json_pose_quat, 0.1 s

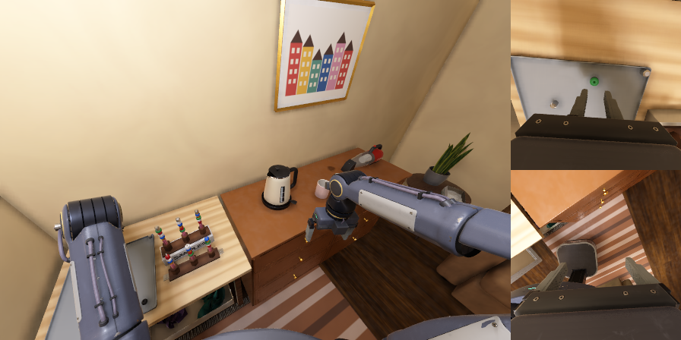R 365 -253 1063, 0 0 -100, 0 -100 0, 110. L 478 566 872, -1 -1 -100, 41 -91 0, 31. Base. Camera 60 -3 1568, 80 -4 -60, -5 -100 0
{"right": {"position": [0.365, -0.253, 1.063], "rotation": [0.002, 1.000, -0.001, 0.002], "gripper": 0.110}, "left": {"position": [0.478, 0.566, 0.872], "rotation": [0.002, 0.978, 0.208, -0.005], "gripper": 0.031}, "base": [0.000, 0.000, 0.000]}

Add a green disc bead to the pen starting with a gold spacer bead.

{"right": {"position": [0.365, -0.252, 1.063], "rotation": [0.003, 1.000, -0.001, 0.002]}, "left": {"position": [0.483, 0.572, 0.849], "rotation": [0.000, 0.978, 0.208, -0.001]}}
